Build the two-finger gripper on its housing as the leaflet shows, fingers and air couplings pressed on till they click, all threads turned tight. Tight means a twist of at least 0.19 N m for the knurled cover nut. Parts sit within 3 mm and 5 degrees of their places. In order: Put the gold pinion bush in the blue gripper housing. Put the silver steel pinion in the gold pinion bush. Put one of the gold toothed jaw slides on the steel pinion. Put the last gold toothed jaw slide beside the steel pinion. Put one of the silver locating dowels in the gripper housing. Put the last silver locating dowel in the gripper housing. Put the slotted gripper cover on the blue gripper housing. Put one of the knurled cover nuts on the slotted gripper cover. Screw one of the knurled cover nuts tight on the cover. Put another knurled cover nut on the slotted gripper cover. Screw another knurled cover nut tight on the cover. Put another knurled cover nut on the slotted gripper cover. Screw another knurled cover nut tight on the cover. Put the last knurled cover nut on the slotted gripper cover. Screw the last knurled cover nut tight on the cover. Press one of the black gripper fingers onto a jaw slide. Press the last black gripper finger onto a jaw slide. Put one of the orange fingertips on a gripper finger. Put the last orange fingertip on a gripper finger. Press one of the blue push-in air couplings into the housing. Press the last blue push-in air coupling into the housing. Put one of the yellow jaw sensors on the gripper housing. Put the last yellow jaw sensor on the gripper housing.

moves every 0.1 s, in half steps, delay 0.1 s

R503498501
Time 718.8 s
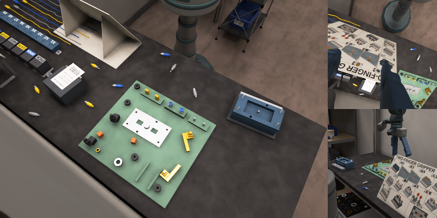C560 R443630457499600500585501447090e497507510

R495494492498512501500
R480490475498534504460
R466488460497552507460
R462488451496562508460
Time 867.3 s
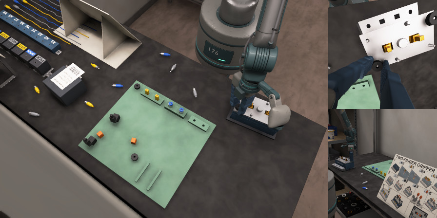C560 R567684354504599488537487408024e573545420

R486496505496608499500
R488496507496608500500
R489496510496608501500
R491496510498590501510
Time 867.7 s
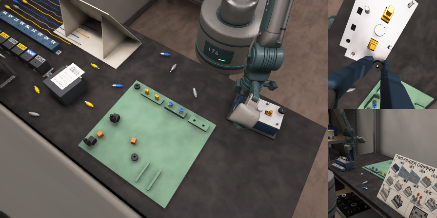C560 R565684354494599487464486408024e575545421

R495496507498550501506
R498496507498518501500
hold
R503496503499482501500
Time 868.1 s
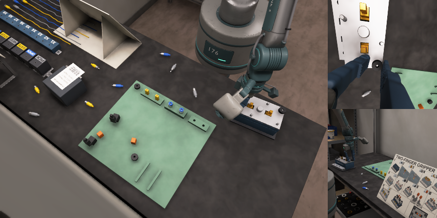C560 R564684355490599489438485423030e576545420

R506492497500442500500
R510486494500410500500
R513484494500396500500
R514488498500394500500
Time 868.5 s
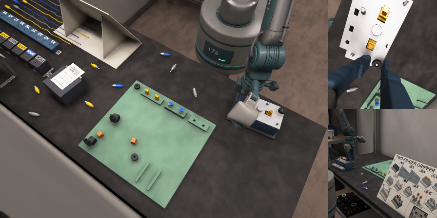C560 R565683354495599486477486404030e575545421

R515494503500392498500
R516496506500390498500
R514498511500388498500
R514498514500386500500
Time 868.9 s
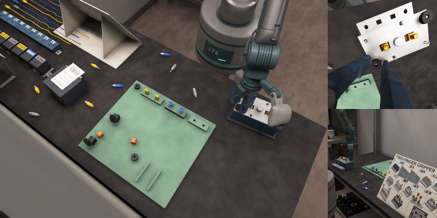C560 R568682354505599488550487415030e574544422

R511498517501384498500
R509496517501382499500
R505498518502382499500
R502498521502384499500
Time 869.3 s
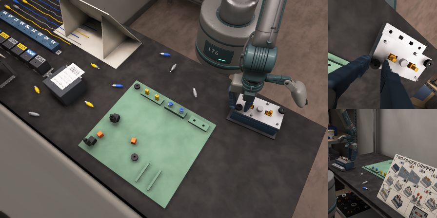C560 R571682357512599496597487479030e572545420

R497498521502384500500
R493498520502384500500
R489498518500384500500
R488500514502384501500
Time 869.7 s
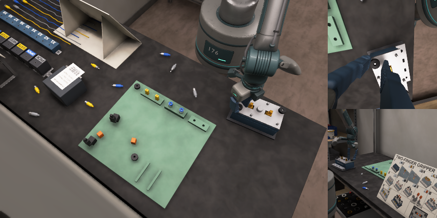C560 R570682361510599507581488557030e573547419

R486504512503384500500
R485508507503384500500
R485512506503384501500
R484514503502384501500
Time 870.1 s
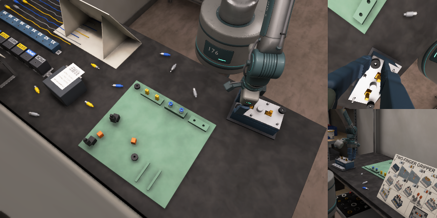C560 R567682362501599513514487598028e574547417

R484516499502382502500
R486516498504388502472
R494516498504424501500
hold
